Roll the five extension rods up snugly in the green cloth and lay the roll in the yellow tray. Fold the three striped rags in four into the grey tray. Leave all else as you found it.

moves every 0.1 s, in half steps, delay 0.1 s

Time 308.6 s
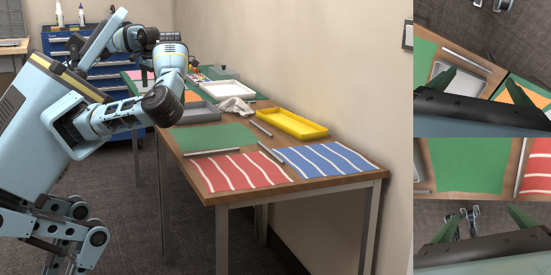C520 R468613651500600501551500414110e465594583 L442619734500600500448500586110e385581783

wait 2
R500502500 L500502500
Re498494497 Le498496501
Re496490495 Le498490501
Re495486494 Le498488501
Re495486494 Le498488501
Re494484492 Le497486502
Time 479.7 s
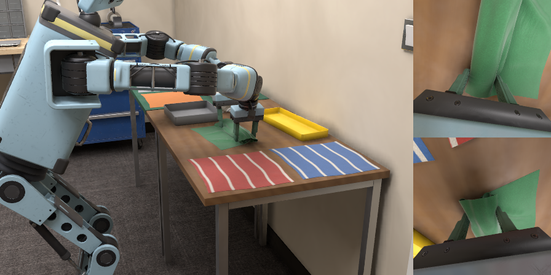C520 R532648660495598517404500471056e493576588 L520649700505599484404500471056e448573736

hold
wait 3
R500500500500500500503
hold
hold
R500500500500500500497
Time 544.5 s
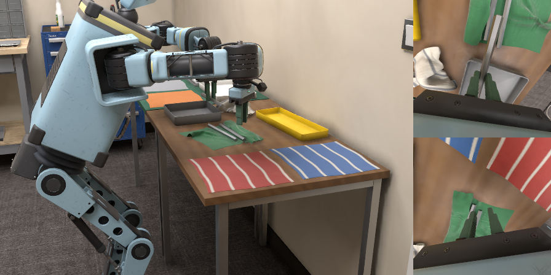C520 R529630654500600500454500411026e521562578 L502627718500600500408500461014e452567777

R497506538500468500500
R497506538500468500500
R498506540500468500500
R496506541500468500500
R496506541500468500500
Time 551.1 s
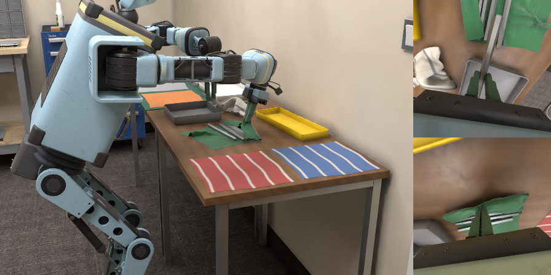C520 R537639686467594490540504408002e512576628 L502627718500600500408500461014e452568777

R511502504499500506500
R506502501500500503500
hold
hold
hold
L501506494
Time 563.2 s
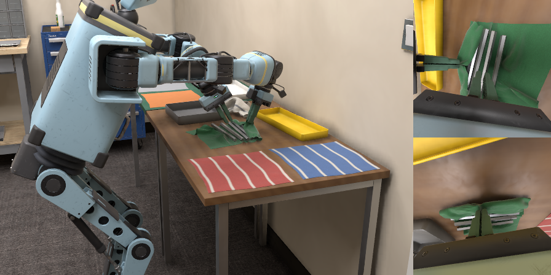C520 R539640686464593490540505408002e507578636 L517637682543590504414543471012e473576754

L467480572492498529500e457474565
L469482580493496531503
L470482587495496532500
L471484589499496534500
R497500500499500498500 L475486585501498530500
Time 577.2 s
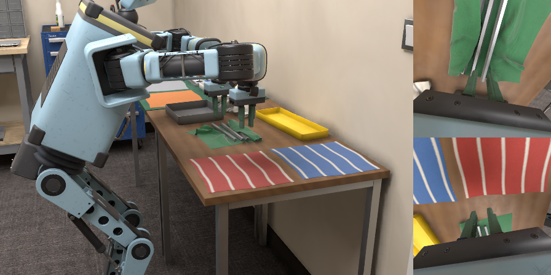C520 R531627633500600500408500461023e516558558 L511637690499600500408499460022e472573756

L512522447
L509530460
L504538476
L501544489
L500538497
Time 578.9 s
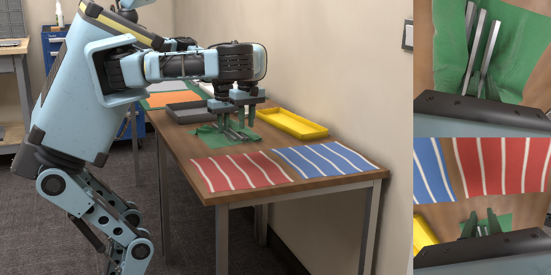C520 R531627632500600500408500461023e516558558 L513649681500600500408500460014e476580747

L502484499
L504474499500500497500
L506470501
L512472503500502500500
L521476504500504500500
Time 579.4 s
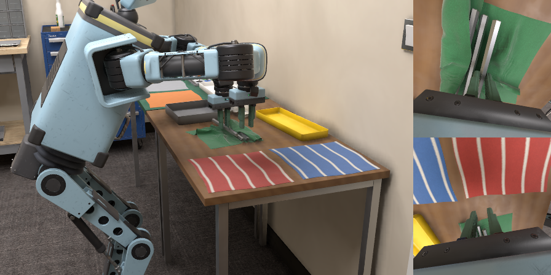C520 R531627632500600500408500461023e516558558 L515643681501600500408501460014e476577747

L531478507500506500500
L537482509500508500500
L543490509500508500500
L544496511500506500500
L546502510500506500500
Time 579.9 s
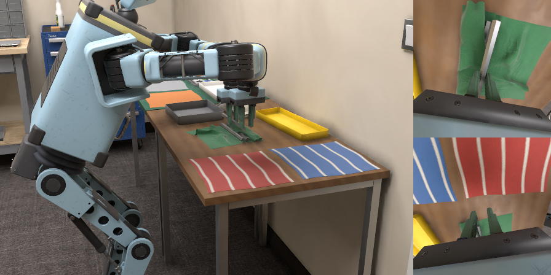C520 R531627632500600500408500461023e516558558 L525640683500600500406500466014e478575744

L543506509
L533510507500504497500
L519514505
L508516501500502500500
L503516500
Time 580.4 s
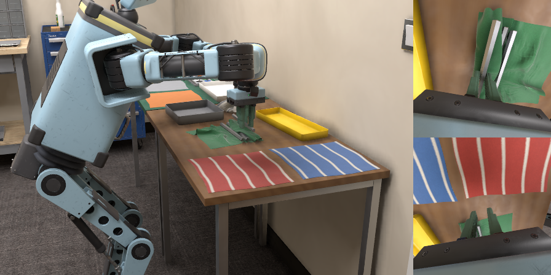C520 R531627633500600500408500461023e516558558 L532643685501600500405501469014e479577741

L500510500
hold
hold
L500500500
L500504500
L500508500
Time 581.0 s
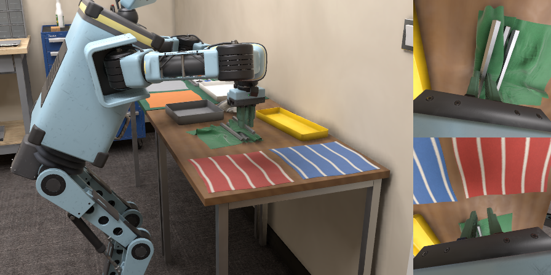C520 R531627632500600500408500461023e516558558 L532644685500600500405500469014e479578741

L500510500
L500510500
hold
L500500500
hold
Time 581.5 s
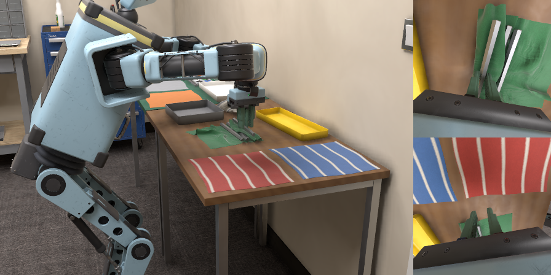C520 R531627632500600500408500461023e516558558 L532646685500600500405501469014e479578740

hold
hold
hold
hold
L500500500500500500510
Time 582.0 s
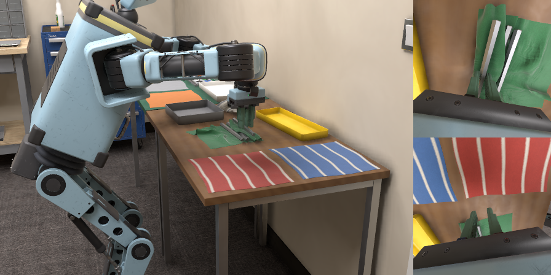C520 R531627632500600500408500461023e516558558 L532646685500600500405500469014e479579740

L497500500498500501505
hold
L500498500
hold
L500500500
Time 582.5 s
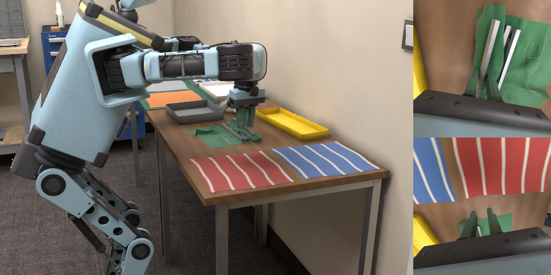C520 R531627632500600500408500461023e516558558 L532645685500600499405500469019e479579741

hold
hold
hold
L502490499
L502478499501498502503
L500472500
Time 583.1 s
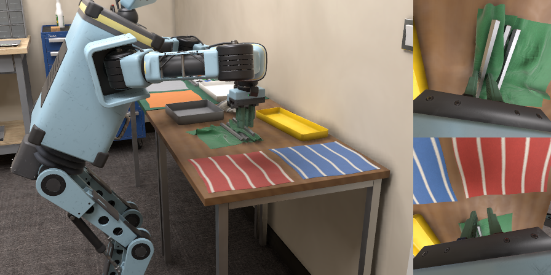C520 R531627632500600500408500461023e516558558 L532644685500600500405500469019e479577740

L494472502502498499506
L476478511502498499500
L457484516500496500500
L449492520
L448496518500496500504
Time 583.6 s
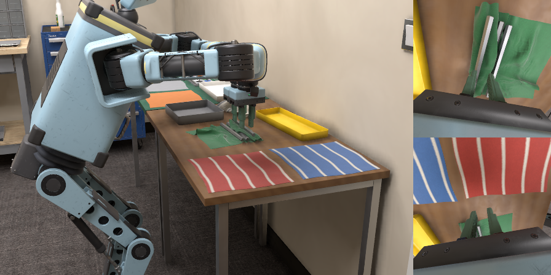C520 R531627632500600500408500461023e516558558 L526638687500600500406500466025e476575748

L454504516
L460510514
L469512509
L478510507
L488506504
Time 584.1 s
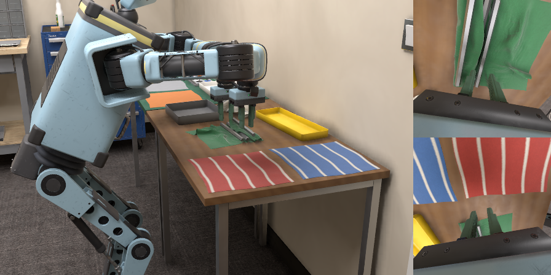C520 R531627632500600500408500461023e516558558 L515640691500600500406500465029e472576755

hold
hold
L500508497498502501500
L499516498
L500522500
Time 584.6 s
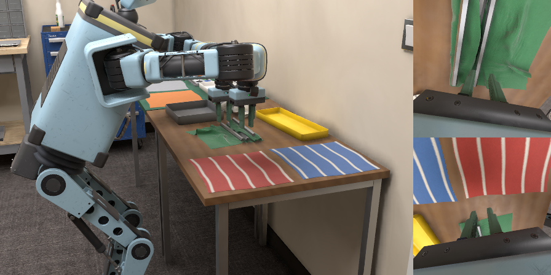C520 R531627632500600500408500461023e516558558 L514642691499600500406499466029e472577755

L501520502
L500516500
L500512500
L499508498
L499504498
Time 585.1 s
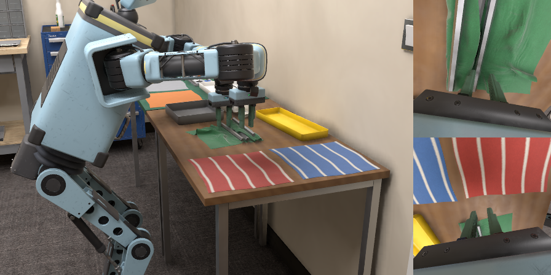C520 R531627632500600500408500461023e516558558 L514646691499600500406499466029e472579755

L496502498
L493504498
L492504499
L492508499
L492512499
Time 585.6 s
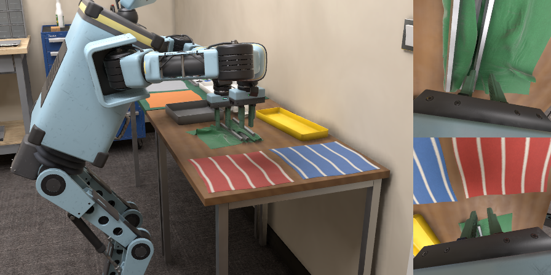C520 R531627632500600500408500461023e516558558 L512646690500600500406500466029e472579755

L492516499
L492518499
L492520499
hold
hold
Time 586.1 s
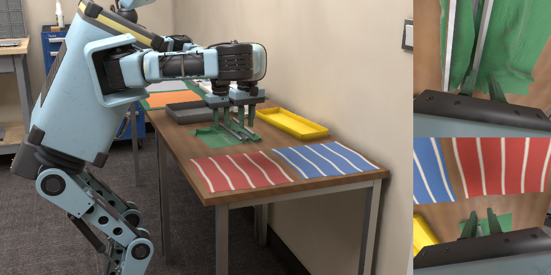C520 R531627632500600500408500461023e516558558 L512646690501600500406501466029e472579755

hold
hold
hold
L496520501499500506489
hold
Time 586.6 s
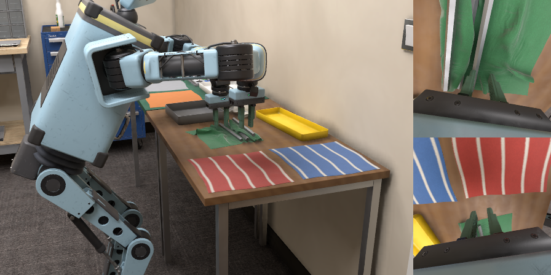C520 R531627632500600500408500461023e516558558 L512647690501600500406501466028e472579755

hold
hold
L496520501500500503490
hold
hold
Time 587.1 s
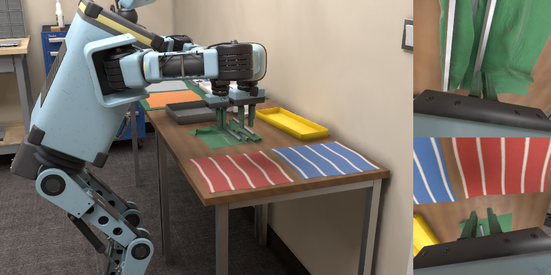C520 R531627632500600500408500461023e516558558 L511646690501600501406502466006e472579755

hold
hold
hold
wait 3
L495518504500500500500
L495514504502500496500
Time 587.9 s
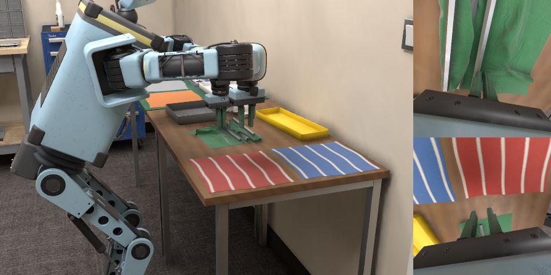C520 R531627632500600500408500461023e516558558 L511646690502600500406502466006e471579755

L497508505504500492500
L499500506504502489500
L505494506506502485500
L509486505506500482500
L515482506505500481500
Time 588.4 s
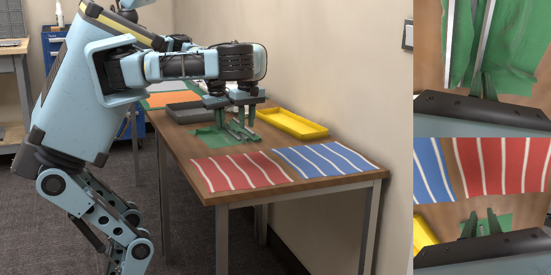C520 R531627633500600500408500461023e516558558 L512646691513599505407513467006e471578757

L521484507507502479500
L523488507507502479500e503484498
L526492507508502481500
L530498509506502482500
L531506511505502483500
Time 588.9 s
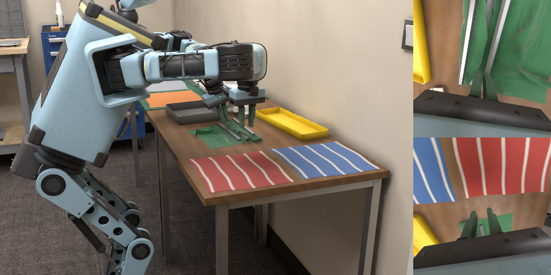C520 R531627632500600500408500461023e516558558 L518642693530595511410532470006e471575757

L527508509503502488500
L522508506503502490500
L512504503
L506502501
hold
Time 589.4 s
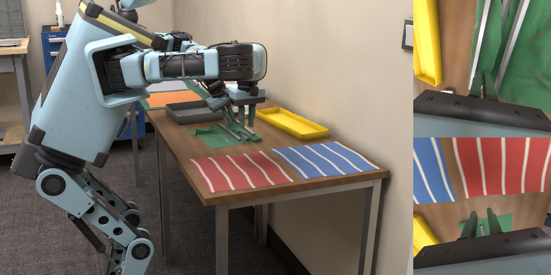C520 R531627632500600500408500461023e516558558 L523644695539591513413541472006e471576756

L500500500
hold
L501500502
L503500500
L506500501502498499500
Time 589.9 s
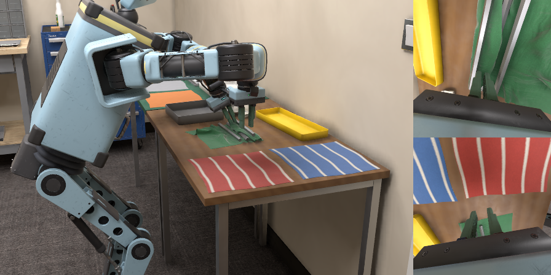C520 R531627632500600500408500461023e516558558 L523644695539591513413541472006e471576756

L507500499
L504502499500500497500
L504502499
hold
hold
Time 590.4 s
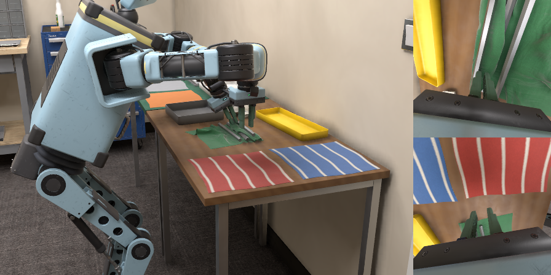C520 R531627632500600500408500461023e516558558 L525644695540591513414542472006e472576756

hold
L496494498498500504500
L493486498498500507504
L490480497496498511500
L488478497495498514507
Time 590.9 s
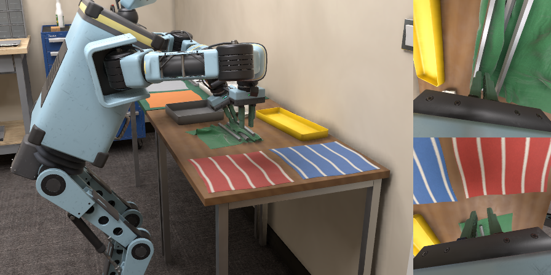C520 R531627632500600500408500461023e516558558 L524642694536593512412538471006e472575756

L486484495495498517500
L485494494494498518508
L485500494492498519500
L483502495493498521505
L485502497493498521500
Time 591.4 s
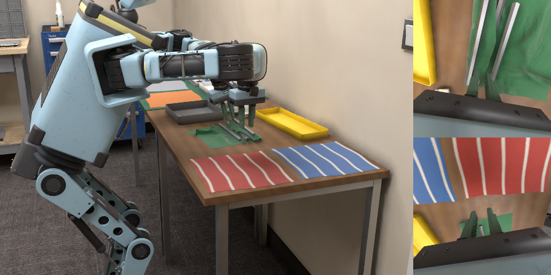C520 R531627632500600500408500461023e516558558 L520640693520598507408521467017e472574756

L486502495495498519500
L486504495494498518500
L485502494494498518500
L486504495495498517500
L489508496495498514503
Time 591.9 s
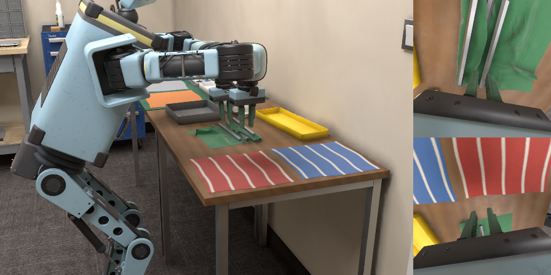C520 R531627632500600500408500461023e516558558 L516640692503600501407503465017e472576755

L490516497
L493522498
L497516500
hold
hold
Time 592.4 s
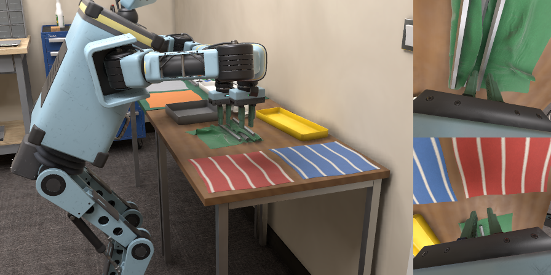C520 R531627632500600500408500461023e516558558 L515644691500600500407500464020e472578755

L500502500
L500506500
L500510500
L501510502
L501512502
L500512500e502498499
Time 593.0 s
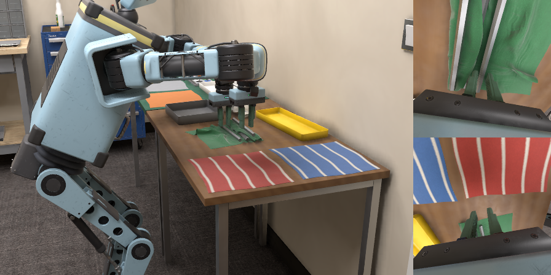C520 R531627632500600500408500461023e516558558 L515646691500600500407500464020e472579755

L500512500
L500510500
L500512500
L500510500500502500500
hold
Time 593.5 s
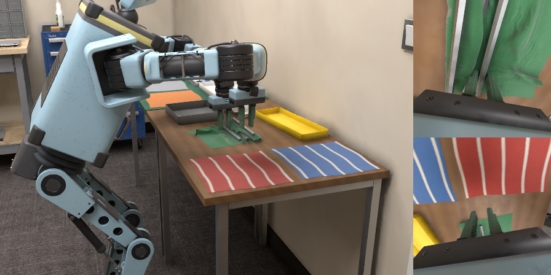C520 R531627632500600500408500461023e516558558 L515649691500600500406500465020e472580754

L500500500500500500497
L500500500500500500509
hold
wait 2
L500500500500500500491
L500500500500500500491
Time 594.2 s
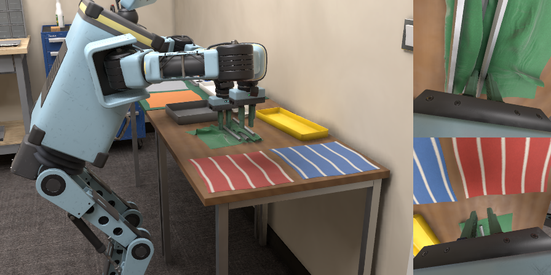C520 R531627632500600500408500461023e516558558 L515649691500600500406500465018e472580754

L500500500500500500493
hold
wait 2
L500494500500500497500
L500486500502500493500
L503480500503500490500
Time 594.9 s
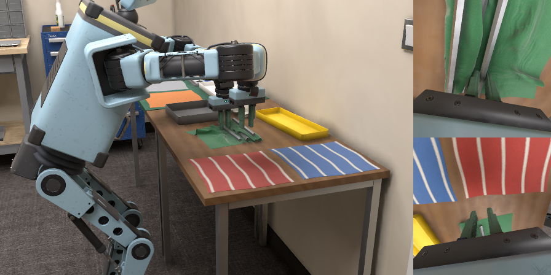C520 R531627632500600500408500461023e516558558 L515649691501600500406501465014e472579755

L503478500504500489500
L506478501506500485500
L506480501506502482500
L506484501505502483500
L508486501505502483500
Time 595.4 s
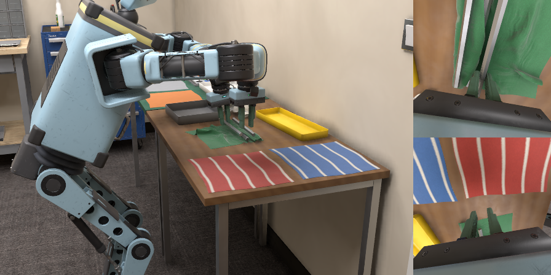C520 R531627632500600500408500461023e516558558 L516643692514599505407515466014e472575756

L512488503506502482500
L512490503506502482500
L512492503506502482500
L514494505505502483500
L519500505505502483500
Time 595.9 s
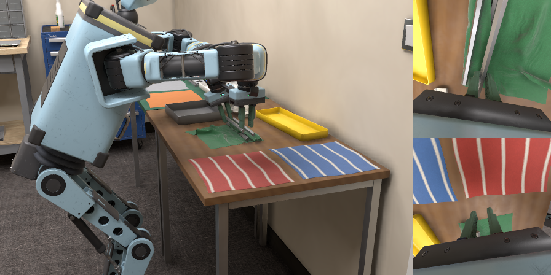C520 R531627632500600500408500461023e516558558 L519640692530595510410532469014e472574756

L522504506505502486500
L520506502504500489500
L515504503501500492500
L508502501
hold
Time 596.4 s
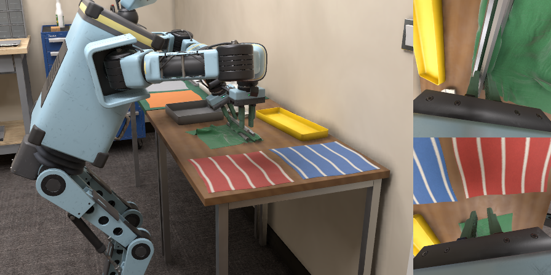C520 R531627632500600500408500461023e516558558 L524641694540591513414542471014e472574756

L500500500
hold
L500502500
L503504500502500499500
L504508502
L504510502
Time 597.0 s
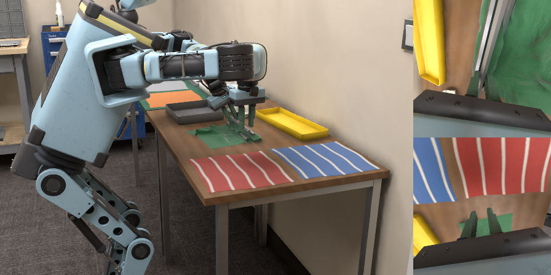C520 R531627632500600500408500461023e516558558 L524642694540590514414543471014e472575755

L504512502
L504510502
hold
hold
hold
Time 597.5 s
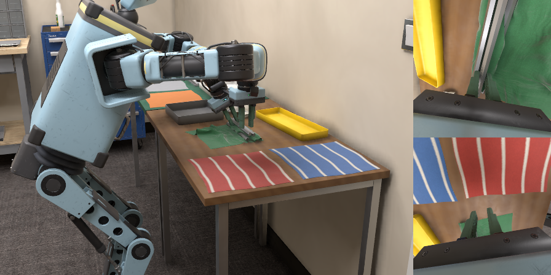C520 R531627632500600500408500461023e516558558 L525644694540591514414543471014e472576755

hold
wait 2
L500500500500500500510
L500500500500502500504
hold
L499500498
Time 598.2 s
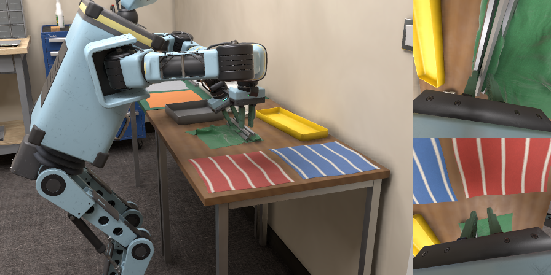C520 R531627632500600500408500461023e516558558 L525644694540591513414543472018e472576755

L499498498
hold
hold
hold
L497490500
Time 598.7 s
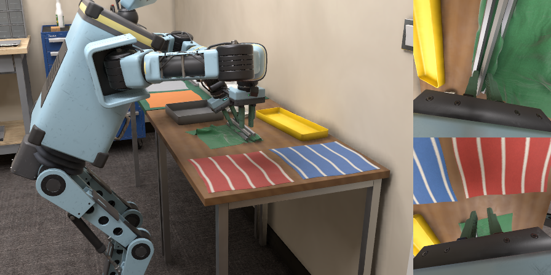C520 R531627632500600500408500461023e516558558 L525644694540591513414543472018e472576755

L489478499500498503503
L479470499498498507500e498476507
L467470500495498514500
L455472507495498519500
L446474515494496522504
